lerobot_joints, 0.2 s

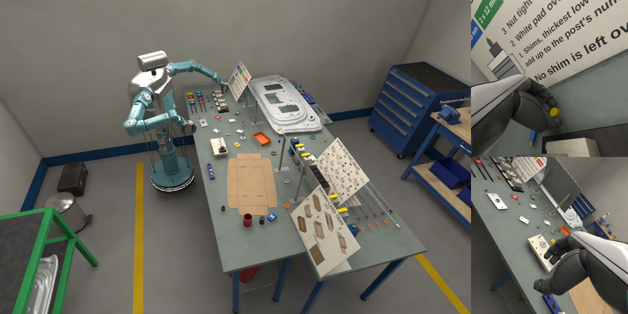R joints 40 82 -29 117 97 -64 -16, 412 -335 249, -1 0 -100, 70 71 -1, 45, tips 15 17 125, 24 76 125, 6 77 125. L joints 68 69 -107 48 79 -23 49, 437 709 18, 0 -1 -100, -66 -75 1, 20, tips 15 -30 125, 24 -65 125, 6 -63 125. Torso joints 384. Base. Camera 1052 -1784 1466, -14 71 -69, 98 20 0
{"right_j1.pos": 39.9, "right_j2.pos": 81.6, "right_j3.pos": -29.0, "right_j4.pos": 116.9, "right_j5.pos": 96.7, "right_j6.pos": -64.0, "right_j7.pos": -15.9, "right_grip.pos": 47, "right_thumb_x.pos": 15.3, "right_thumb_y.pos": 16.6, "right_thumb_z.pos": 124.6, "right_index_x.pos": 24.3, "right_index_y.pos": 76.3, "right_index_z.pos": 125.4, "right_middle_x.pos": 6.1, "right_middle_y.pos": 77.1, "right_middle_z.pos": 125.4, "left_j1.pos": 68.4, "left_j2.pos": 69.3, "left_j3.pos": -106.8, "left_j4.pos": 48.4, "left_j5.pos": 79.3, "left_j6.pos": -22.7, "left_j7.pos": 49.1, "left_grip.pos": 20, "left_thumb_x.pos": 15.3, "left_thumb_y.pos": -29.6, "left_thumb_z.pos": 124.5, "left_index_x.pos": 23.7, "left_index_y.pos": -64.9, "left_index_z.pos": 125.3, "left_middle_x.pos": 5.9, "left_middle_y.pos": -63.3, "left_middle_z.pos": 125.4, "t1.pos": 383.5, "forward.pos": 0.0, "left.pos": 0.0, "turn_left.pos": 0.0}

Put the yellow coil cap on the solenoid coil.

{"right_j1.pos": 40.1, "right_j2.pos": 81.4, "right_j3.pos": -29.0, "right_j4.pos": 116.9, "right_j5.pos": 96.5, "right_j6.pos": -64.2, "right_j7.pos": -15.7, "right_grip.pos": 47, "right_thumb_x.pos": 15.5, "right_thumb_y.pos": 17.0, "right_thumb_z.pos": 124.6, "right_index_x.pos": 24.3, "right_index_y.pos": 76.4, "right_index_z.pos": 125.3, "right_middle_x.pos": 6.1, "right_middle_y.pos": 77.2, "right_middle_z.pos": 125.3, "left_j1.pos": 67.3, "left_j2.pos": 68.4, "left_j3.pos": -106.6, "left_j4.pos": 47.0, "left_j5.pos": 80.4, "left_j6.pos": -22.0, "left_j7.pos": 48.4, "left_grip.pos": 12, "left_thumb_x.pos": 15.3, "left_thumb_y.pos": -34.0, "left_thumb_z.pos": 124.5, "left_index_x.pos": 23.7, "left_index_y.pos": -60.0, "left_index_z.pos": 125.3, "left_middle_x.pos": 5.9, "left_middle_y.pos": -59.3, "left_middle_z.pos": 125.4, "t1.pos": 383.6, "forward.pos": -0.1, "left.pos": -0.1, "turn_left.pos": 0.0}
